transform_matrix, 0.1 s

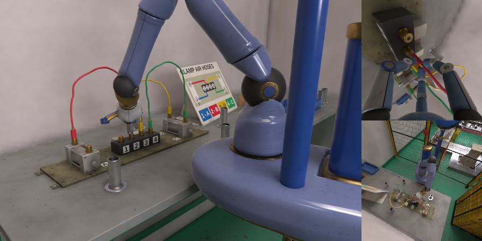R 544 -17 116, 49 -57 -66, 44 -50 75, 14, tips 0 -21 147, 10 6 147, -11 6 148. Base. Camera -154 749 428, 51 -81 -29, -85 -53 -1
matrix: 0.756 0.435 0.489 0.544 0.655 -0.501 -0.566 -0.017 -0.001 0.748 -0.664 0.116; gripper: 0.014; thumb: 0.000 -0.021 0.147; index: 0.010 0.006 0.147; middle: -0.011 0.006 0.148
base: 0.000 0.000 0.000

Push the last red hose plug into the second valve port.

matrix: 0.756 0.436 0.489 0.544 0.655 -0.501 -0.566 -0.017 -0.002 0.748 -0.664 0.114; gripper: 0.000; thumb: 0.000 -0.017 0.146; index: 0.005 0.003 0.144; middle: -0.005 0.003 0.145
